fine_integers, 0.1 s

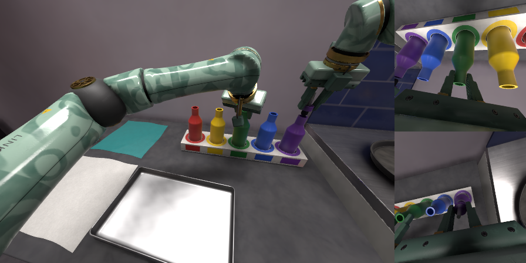R 666 -244 1071, 26 0 -96, 0 -100 0, 27. L 664 -62 1024, 60 -24 -76, 37 93 0, 27. Base. Camera 226 17 1234, 81 16 -57, 20 -98 0
66612,-24446,107113,-31109,38,-4161,2701,66437,-6249,102399,4624,24024,-1687,2652,0,0,0

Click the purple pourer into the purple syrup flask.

66588,-24476,107062,-31105,51,-4169,0,66420,-6285,102045,4624,24020,-1692,84,0,-12,0
